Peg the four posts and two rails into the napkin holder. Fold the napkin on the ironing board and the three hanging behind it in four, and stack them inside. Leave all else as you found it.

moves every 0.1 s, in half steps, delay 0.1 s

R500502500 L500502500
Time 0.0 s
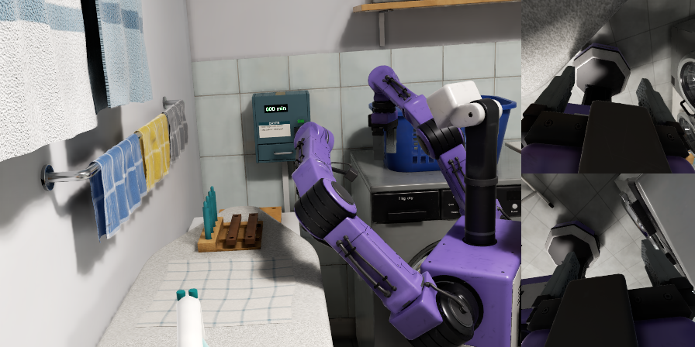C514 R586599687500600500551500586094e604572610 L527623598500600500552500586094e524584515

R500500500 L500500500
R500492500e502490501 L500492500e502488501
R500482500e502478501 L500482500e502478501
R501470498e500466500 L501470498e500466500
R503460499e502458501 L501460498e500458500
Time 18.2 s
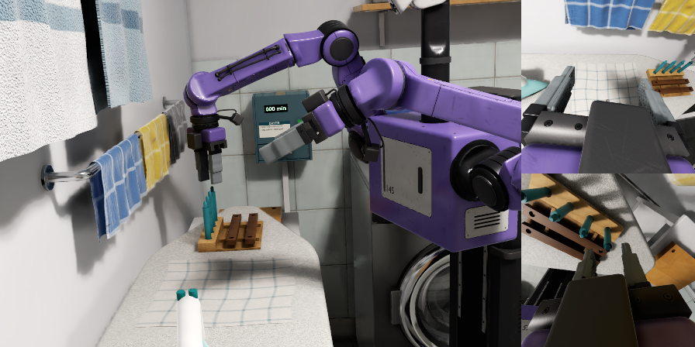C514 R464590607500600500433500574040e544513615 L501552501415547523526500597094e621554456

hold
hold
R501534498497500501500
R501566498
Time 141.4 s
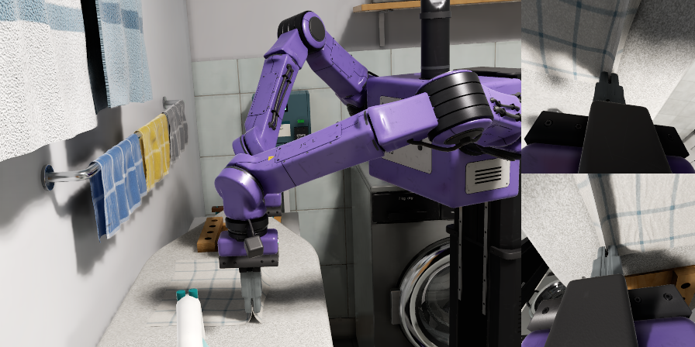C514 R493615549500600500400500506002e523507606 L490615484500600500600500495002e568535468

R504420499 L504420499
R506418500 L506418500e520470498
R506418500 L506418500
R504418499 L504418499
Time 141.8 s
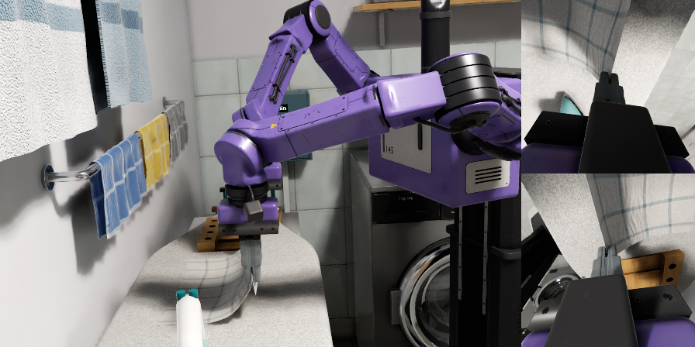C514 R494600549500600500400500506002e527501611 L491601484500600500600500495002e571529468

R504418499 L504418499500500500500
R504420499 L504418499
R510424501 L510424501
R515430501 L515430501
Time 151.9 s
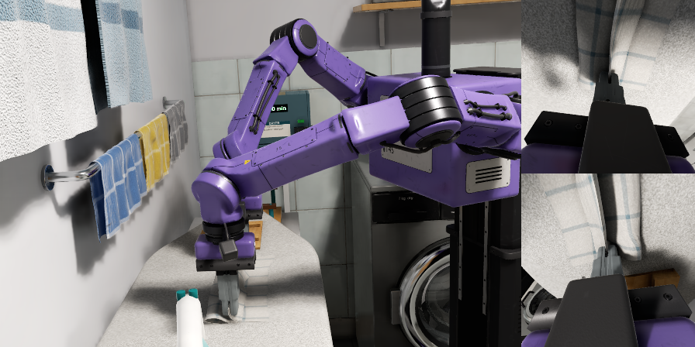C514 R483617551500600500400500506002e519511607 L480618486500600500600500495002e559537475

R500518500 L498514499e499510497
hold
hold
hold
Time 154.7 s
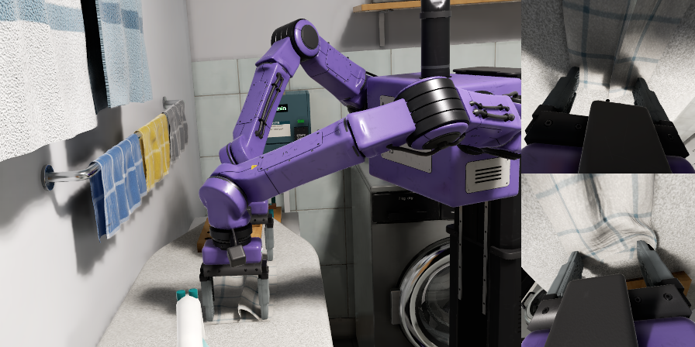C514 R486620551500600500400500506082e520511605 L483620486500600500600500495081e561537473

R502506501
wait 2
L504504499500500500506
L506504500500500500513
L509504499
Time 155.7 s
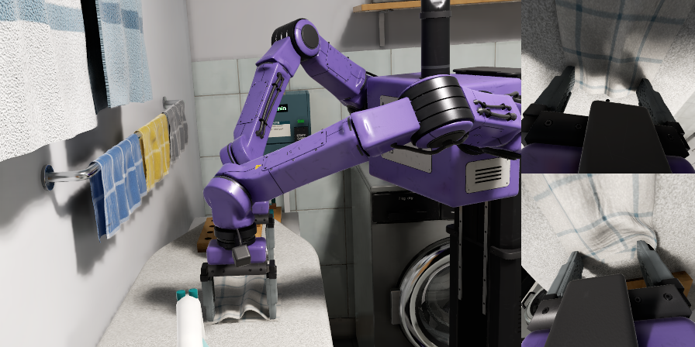C514 R486620551500600500400500506082e520511605 L485620486500600500600500495094e562537472

hold
R502504501501498504500 L500502500501500504500
R502502501500498511500 L500500500501500509500
R502500501502500513500 L500498500502500513500
R502500501502500513500 L500498500502500513500
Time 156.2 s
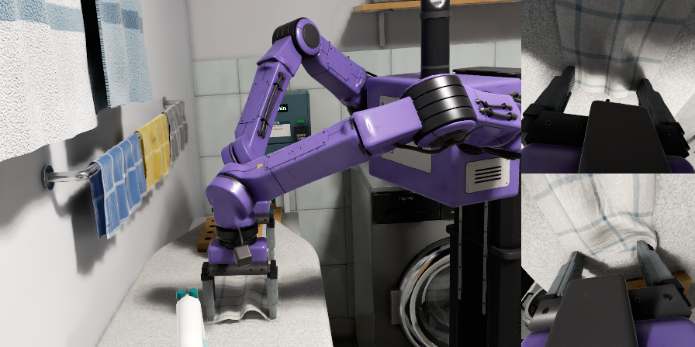C514 R487620551497600500400497505082e521510605 L485620486498600500600502495094e563536471

R511502500501500509500 L504500499500500511500
R519504500500500506500 L509502499
R526504498 L511504500
R526504498e511490498 L513504498
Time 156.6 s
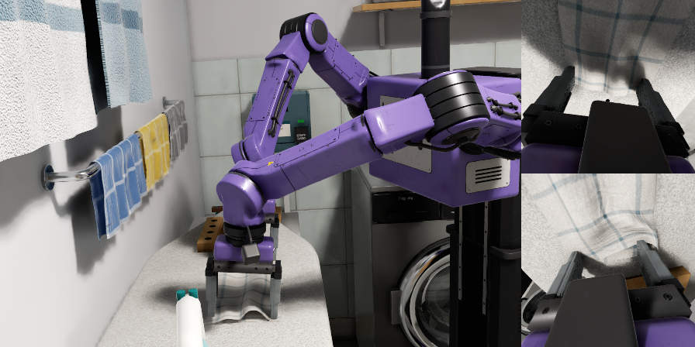C514 R488619551492600500400492505082e525508603 L485619486491600500599509495094e567535468

R520506498
hold
hold
hold
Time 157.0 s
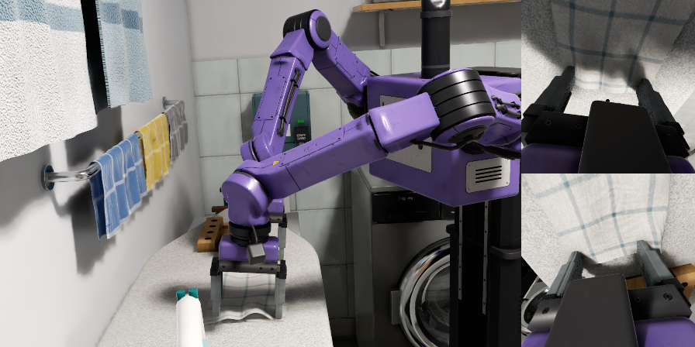C514 R492619551491600500401491505082e526507603 L487619486491600500599509495094e568534467

R500486500 L500486500
R500468500500502500500 L501466498
R499458497501510498500 L499446491499500504500e522482493
R501466498500520494500 L501438485500500506500
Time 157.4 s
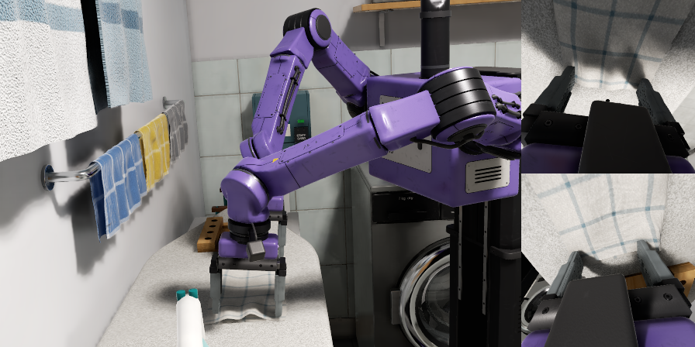C514 R491617551491600500401491506082e527505604 L487617485491600500599509495094e569533467

R499474497499526491500 L501436479502500507500
R497476497499528491500 L500436477501500509500
R496476499499530491500 L499426472500500511500
R496478499498530493492 L500412470501500515500
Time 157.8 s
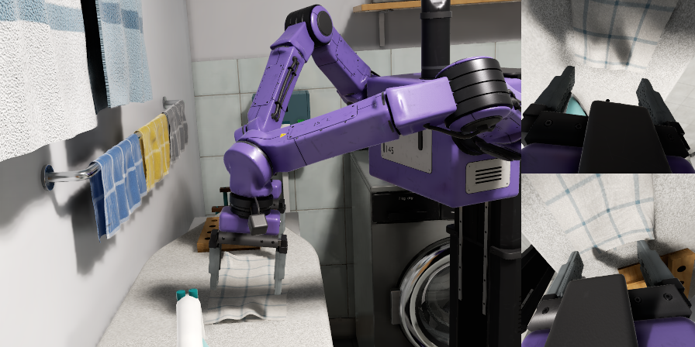C514 R492611550496600501402496520082e528504606 L487605482487599501599513495094e574530465

R496482499498534495500 L502400469500500517500e551480482
R496488499499536497500 L502404469500500517500
R497492497501538498500 L502436477500500513500
R495494496500540500500
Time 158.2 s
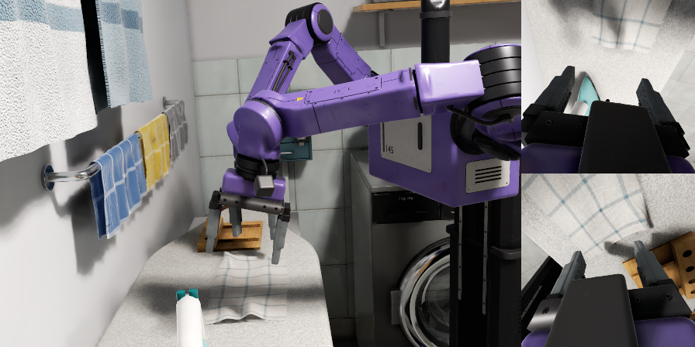C514 R491607550499600500408499540074e528503606 L487587477476597501597524495094e583526462

R492494497500540500500e507498498 L499498497
R494494498500540500500e501498504
R494492498500540500500
R496492499500540500500e499498504
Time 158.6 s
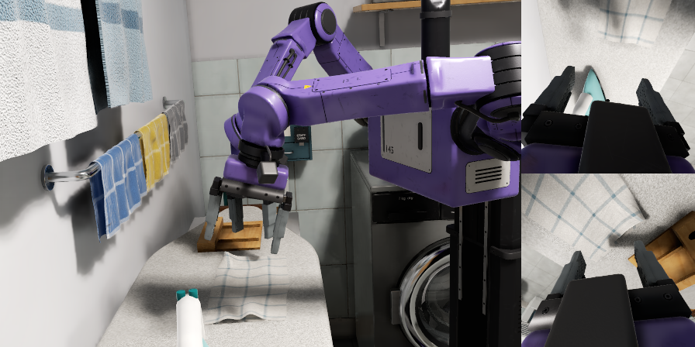C514 R490605549500600501422499562074e530502605 L487584475474596501596526495094e585525462

R496492499500540500500e498498506
R494494498500540500500e499498504
R494494498500540500500
R494492498500540500500e504498499
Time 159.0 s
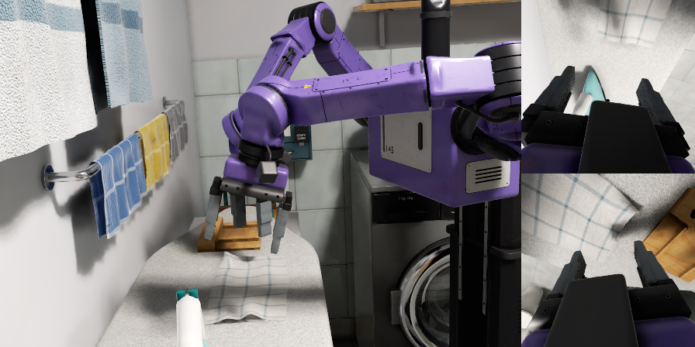C514 R489603549500600501440499580074e529502606 L487584475474596501596526495094e585525462

R494492498500540500500e501498504
R494492498500540500500e499498504
R494494498500540500500e499498502
R494494498500540500500e499500504
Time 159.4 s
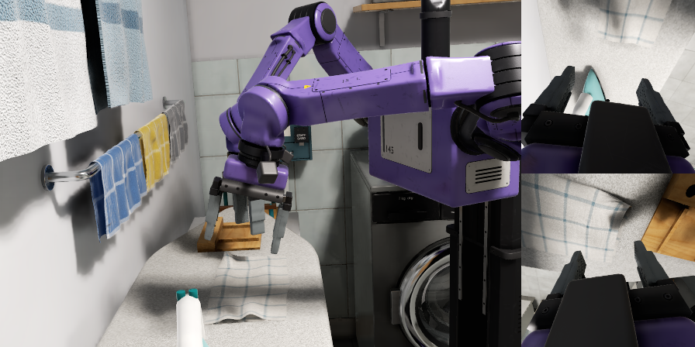C514 R488602549500600501463499593074e530502605 L487584475474596501596526495094e585525462

R494492498500540500500
R497492497500540500500
R497492497500540500500e504496499
R496494499500538500500e496498505
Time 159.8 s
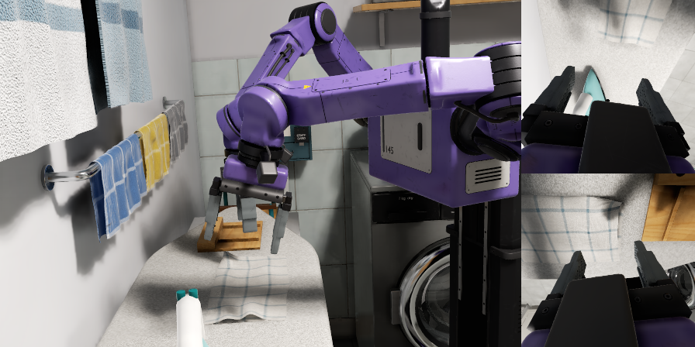C514 R487600548500600501488499599074e530502605 L487584475474597501596526495094e585526462

R496496501500524500500
R497500501500512500500
hold
hold
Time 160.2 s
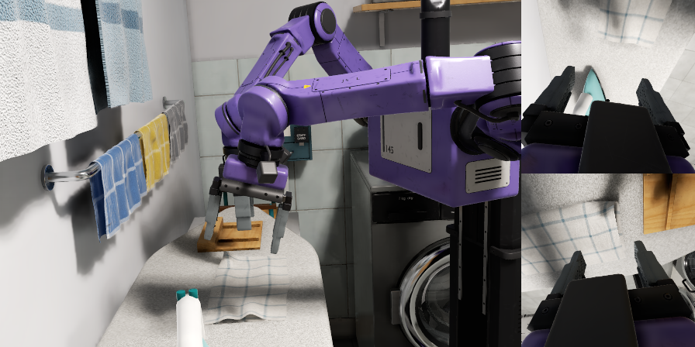C514 R486599548500600501505499600074e530502605 L487584475474597501596526495094e585525462

hold
R500524494498498499506
R500546489
R500564487e475530487
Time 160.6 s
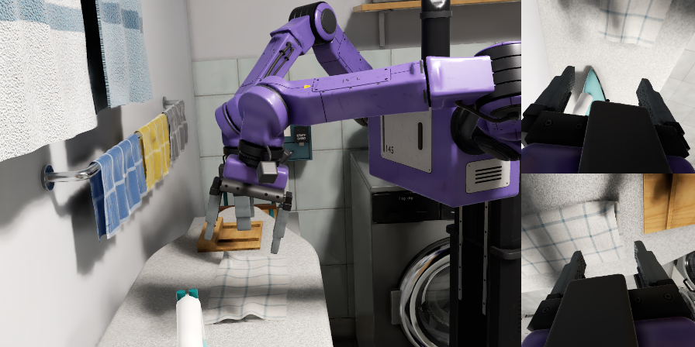C514 R486599548500600501506499600074e530502605 L487584475474596501596526495094e585525462

R498566487497500501500e469532491
R501566485e468534493
R500562487e473534493
R501552492e479528495
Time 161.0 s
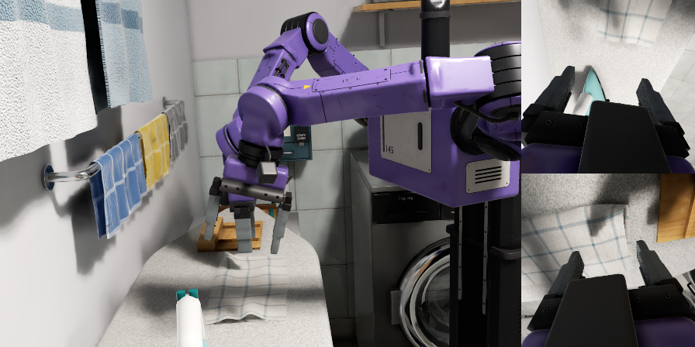C514 R486610545500600500505500600080e524509603 L487584475474596501596526495094e585525462

R499538496e481520500
R500530500e487514500
R500526500e494510498
R500518500
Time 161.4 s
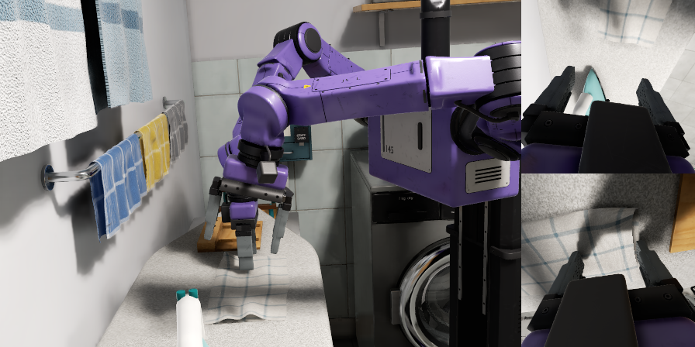C514 R486619544500600499505501600080e520514602 L487584475474596501596526495094e585525462

R500510500
R500508500498500499500
hold
hold
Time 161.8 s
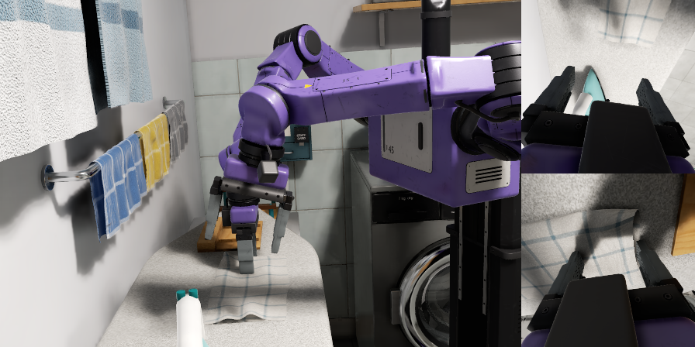C514 R486620544500600499505501600080e520515601 L487584475474596501596526495094e585525462

R499508497498500499493
R500508494498500499490
R499508491498500499490
R500508489498500499490
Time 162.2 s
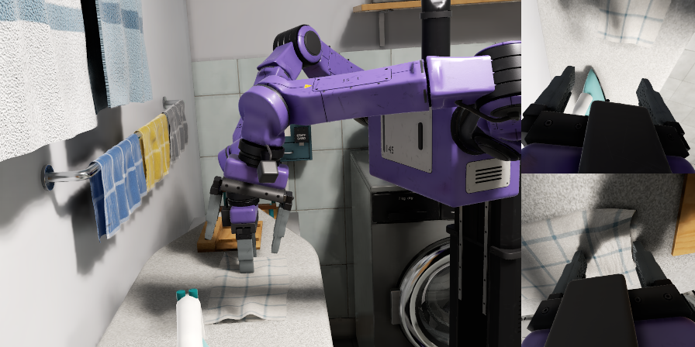C514 R486620544500600499505501600071e520515601 L487584475474596501596526495094e584525462

R500508489
R500508489498500499494
R500508489
R500508489498500499494
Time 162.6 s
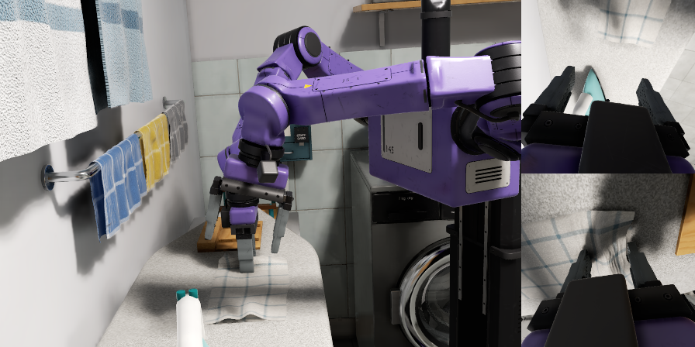C514 R486620542500600499505501600056e520516600 L487584475474596501596526495094e584525462

R500508487
R500508487498500499494e495506502
R500508487e493506502
hold
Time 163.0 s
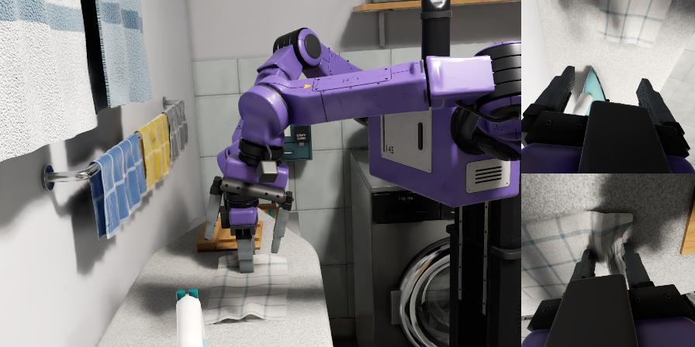C514 R486620541500600499505501600044e520516599 L487584475474596501596526495094e584525462

R501508492
hold
hold
hold
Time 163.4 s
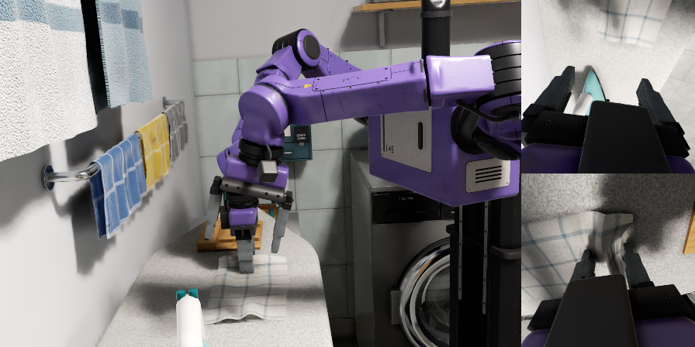C514 R486620540500600499505501600044e519517599 L487583475474596501596526495094e584525462

hold
R499504496494500500500
R500502494489500500500
R500502494
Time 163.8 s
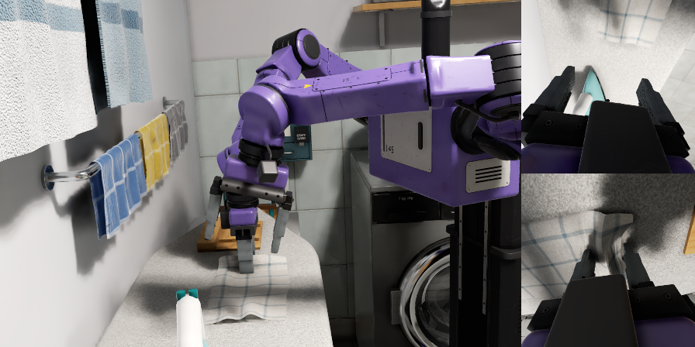C514 R486620540500600498505501600044e519517600 L487584475474596501596526495094e584525462

hold
hold
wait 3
R501504503498500499493
R501504504498500499487
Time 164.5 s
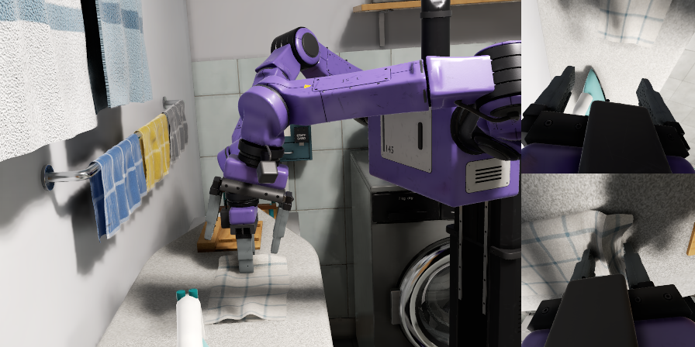C514 R486620539500600495505505600044e519516601 L487584475474596501596526495094e585525462

R500504506
R499504508500500500493
R501504509
R501504509500500500494
